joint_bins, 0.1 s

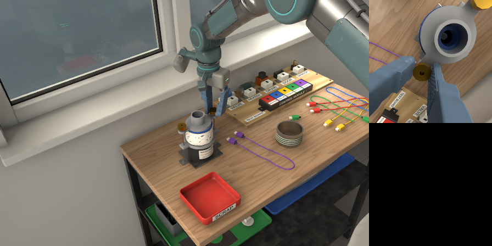R joints 6 60 68 0 53 64, 723 -79 148, 0 0 -100, 94 33 0, 25. Torso joints 258. Camera 25 460 783, 67 -42 -61, -58 -81 -8

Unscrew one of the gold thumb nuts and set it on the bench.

128 127 130 128 127 84 1 128
